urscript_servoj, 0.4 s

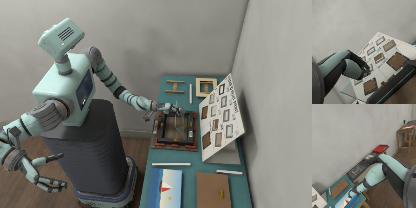R joints -66 55 103 130 120 -64 104, 239 -504 432, 78 44 -44, 45 -89 -7, 81, tips 13 -10 103, 18 89 104, 3 90 105. L joints 26 8 -34 104 -28 -59 69, 558 34 122, 77 -3 -64, -63 6 -77, 0, tips 13 -33 103, 18 -44 105, 3 -43 104. Torso joints 282. Base. Camera 583 -790 1017, -12 70 -70, 99 12 -4
servoj([-1.1564, 0.9576, 1.7961, 2.2634, 2.0968, -1.1206, 1.8177]) # right
rq_move(0) # right
set_thumb([0.013, -0.010, 0.103]) # right
set_index([0.018, 0.089, 0.104]) # right
set_middle([0.003, 0.090, 0.105]) # right
servoj([0.4471, 0.1318, -0.5990, 1.8136, -0.4968, -1.0265, 1.2022]) # left
rq_move(255) # left
set_thumb([0.013, -0.033, 0.103]) # left
set_index([0.018, -0.044, 0.105]) # left
set_middle([0.003, -0.043, 0.104]) # left
set_torso([0.282])
set_base([0.000, 0.000, 0.0000])

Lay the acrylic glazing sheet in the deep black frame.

servoj([-1.1570, 0.9586, 1.7966, 2.2636, 2.0960, -1.1204, 1.8191]) # right
servoj([0.4400, 0.1713, -0.6190, 1.8400, -0.4267, -1.0336, 1.1889]) # left
rq_move(254) # left
set_thumb([0.013, -0.036, 0.102]) # left
set_index([0.018, -0.042, 0.104]) # left
set_middle([0.003, -0.041, 0.103]) # left
set_base([0.000, 0.000, -0.0001])
